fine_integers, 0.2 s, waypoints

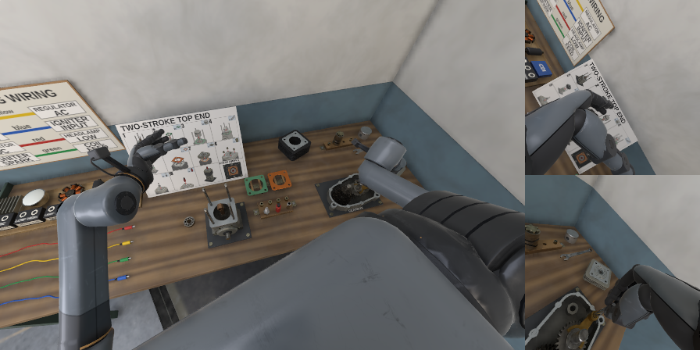R 257 -586 154, -5 -5 -100, 2 -100 5, 0, tips 17 37 123, 24 52 124, 6 53 124, -14 43 56. L 549 -1 356, 37 -92 -10, -83 -38 40, 96, tips 17 13 122, 29 -106 123, 6 -107 125, -18 -107 121. Base. Camera 112 -34 739, 48 -27 -83, -48 -88 0
25718,-58597,15407,30876,250,-768,0,1683,3717,12283,2398,5234,12351,560,5293,12440,-1355,4274,5629,54898,-69,35629,16775,-6856,11371,9600,1685,1264,12195,2906,-10597,12349,560,-10689,12459,-1799,-10703,12099,0,0,0

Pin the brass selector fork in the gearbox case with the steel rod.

25759,-58613,14378,30862,260,-780,0,1548,4797,11896,2398,5136,12352,560,4194,11861,-1336,4284,5631,54846,-51,35607,16772,-6855,11372,9600,1683,1261,12196,2905,-10594,12350,560,-10686,12460,-1800,-10704,12098,-37,-2,-4
